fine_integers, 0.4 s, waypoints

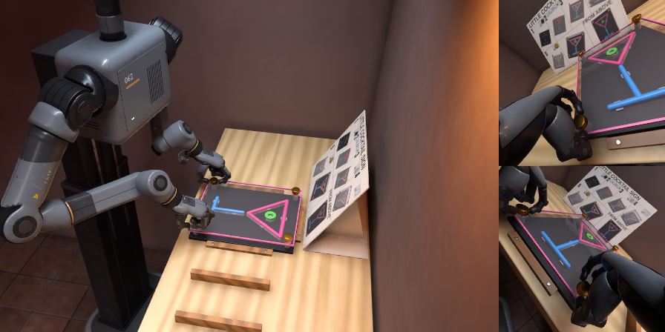R 283 -58 38, 0 0 -100, 87 50 0, 17, tips 17 23 108, 26 70 109, 6 44 73, -13 40 65. L 240 160 37, -1 -1 -100, -85 -53 1, 16, tips 17 -23 107, 26 -68 108, 6 -44 71, -13 -40 62. Base. Camera 798 -937 1006, -29 75 -59, 93 37 1
28348,-5775,3778,15722,27198,45,1731,1694,2299,10767,2605,6971,10890,560,4390,7300,-1315,4034,6492,23973,16003,3731,27357,-15161,6,1642,1668,-2337,10714,2595,-6845,10833,560,-4413,7075,-1322,-4041,6213,0,0,0

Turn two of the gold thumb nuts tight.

28455,-5899,3796,6407,30942,100,896,1770,2752,10767,2574,6238,10884,560,4390,7468,-1321,4033,6608,23760,15793,3773,30822,-5753,-19,990,1768,-2837,10814,2573,-6751,10944,560,-4420,7483,-1323,-4045,6674,-11,4,3
